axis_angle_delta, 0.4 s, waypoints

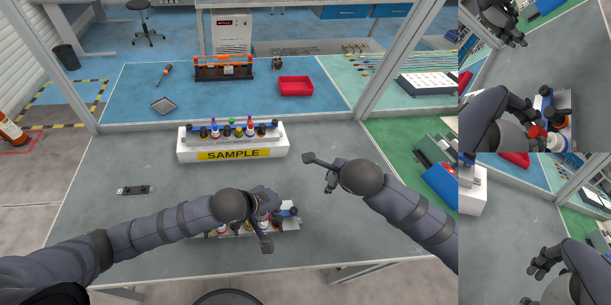R 480 -239 150, 0 0 -100, 92 -38 0, 30, tips 15 24 124, 23 69 125, 6 70 125, -10 40 66, -21 39 60. L 378 -62 104, 4 -6 -100, -67 74 -7, 8, tips 15 -36 124, 24 -59 125, 6 -61 125, -10 -43 56, -22 -42 51. Base. Camera 126 10 694, 62 9 -78, 14 -99 0

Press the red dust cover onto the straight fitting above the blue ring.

right position: 0.0 0.0 0.1; rotation: -0.08 -0.18 -0.98 0.3; gripper: 3.0; thumb: 0.0 0.0 0.0; index: 0.0 0.1 0.0; middle: 0.0 0.0 0.0; ring: 0.0 0.0 -0.1; little: 0.0 0.0 -0.1
left position: 0.0 0.0 -0.8; rotation: -0.71 -0.70 0.06 0.1; gripper: 0.0; thumb: 0.2 -2.0 -0.7; index: -0.2 0.8 -0.3; middle: 0.0 1.0 -0.5; ring: 0.0 0.0 0.0; little: 0.1 0.1 0.1
base: 0.0 0.0 0.0
